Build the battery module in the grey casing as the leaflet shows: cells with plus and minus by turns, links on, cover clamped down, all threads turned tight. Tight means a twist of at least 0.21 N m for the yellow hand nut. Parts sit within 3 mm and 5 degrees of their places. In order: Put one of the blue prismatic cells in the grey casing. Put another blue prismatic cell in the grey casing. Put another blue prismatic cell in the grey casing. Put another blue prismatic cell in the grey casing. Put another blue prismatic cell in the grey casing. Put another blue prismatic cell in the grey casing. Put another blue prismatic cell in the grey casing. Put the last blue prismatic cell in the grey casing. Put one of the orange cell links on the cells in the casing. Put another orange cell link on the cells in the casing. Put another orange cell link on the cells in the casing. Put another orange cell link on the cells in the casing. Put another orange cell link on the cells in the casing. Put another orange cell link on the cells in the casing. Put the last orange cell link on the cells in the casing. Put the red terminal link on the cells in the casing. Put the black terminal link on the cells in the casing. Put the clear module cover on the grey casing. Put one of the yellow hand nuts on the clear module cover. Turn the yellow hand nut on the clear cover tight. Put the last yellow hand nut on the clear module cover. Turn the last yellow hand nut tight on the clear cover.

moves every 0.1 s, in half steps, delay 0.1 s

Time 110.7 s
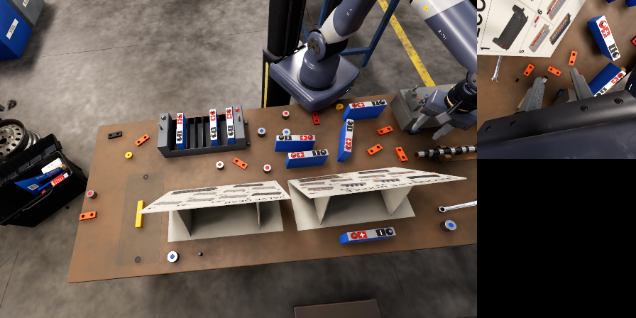C564 R623658342500600501419499559046e586570412

R453472415500534500500
R453478415499534498500
R451484414497534500500
R450488412498534501500
R450494412498534501500
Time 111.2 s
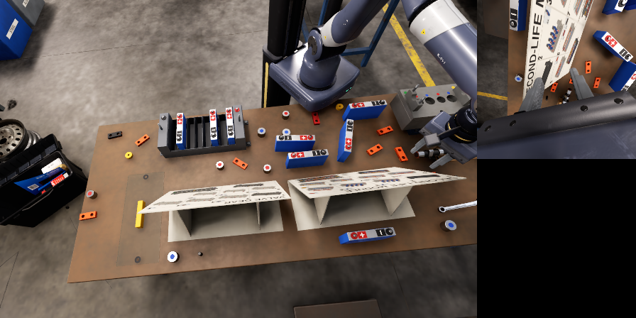C564 R610651317500600501443500582046e584577397

R450500412498536501500
R450506412500536500500
R453514415499534498500
R453524420497532500500
R458540429498528501500
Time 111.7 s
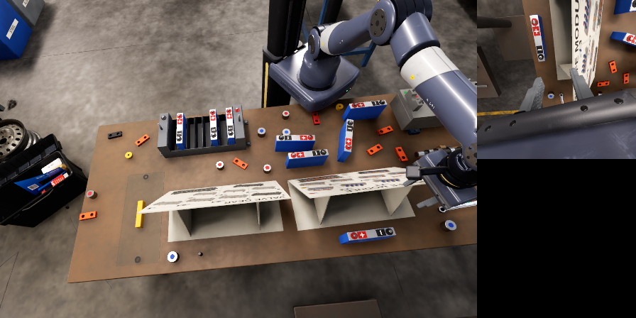C564 R597652293500600501473499596046e581593376

R467552444498522501500
R482548471498512501500
R493538490
R499520498499502498500
hold
